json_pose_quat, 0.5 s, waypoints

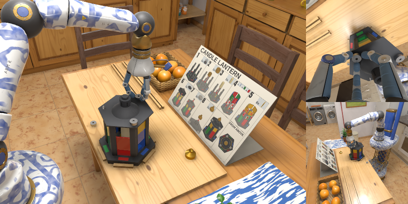R 561 -42 211, -7 -1 -100, -99 -15 7, 27, tips 0 -20 146, 17 11 146, -21 11 147. Base. Camera -13 -537 763, 63 48 -61, 62 -78 3
{"arm": {"position": [0.561, -0.042, 0.211], "rotation": [0.028, 0.756, -0.653, -0.024], "gripper": 0.027, "thumb": [0.000, -0.020, 0.146], "index": [0.017, 0.011, 0.146], "middle": [-0.021, 0.011, 0.147]}, "base": [0.000, 0.000, 0.000]}

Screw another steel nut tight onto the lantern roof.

{"arm": {"position": [0.560, -0.041, 0.217], "rotation": [0.015, 0.977, -0.210, -0.034], "gripper": 0.025, "thumb": [0.000, -0.019, 0.145], "index": [0.016, 0.009, 0.145], "middle": [-0.016, 0.009, 0.144]}}
